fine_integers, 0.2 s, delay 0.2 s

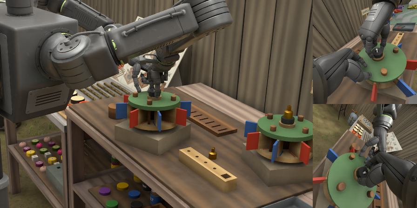R 464 -41 169, 0 -1 -100, 44 90 -1, 16, tips 12 20 104, 13 60 105, 5 37 57, -8 34 51, -17 33 46. L 476 21 157, -28 -32 -91, -74 67 0, 9, tips 13 -25 104, 12 -56 105, 5 -37 63, -8 -34 56, -18 -33 50. Base. Camera -557 -1137 705, 64 68 -36, 74 -68 3
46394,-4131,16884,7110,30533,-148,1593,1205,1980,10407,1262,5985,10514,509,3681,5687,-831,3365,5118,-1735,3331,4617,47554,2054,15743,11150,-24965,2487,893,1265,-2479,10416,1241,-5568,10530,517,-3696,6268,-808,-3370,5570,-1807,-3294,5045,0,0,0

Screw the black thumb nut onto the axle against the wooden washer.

46377,-4142,16904,17806,25886,-42,135,1563,3938,9813,1606,3939,9870,509,3683,5391,-831,3365,4918,-1735,3331,4417,47516,1991,15561,11149,-24968,2462,899,1273,-2447,10437,1241,-5468,10530,509,-3684,6216,-822,-3410,5585,-1790,-3249,5034,0,-7,-4
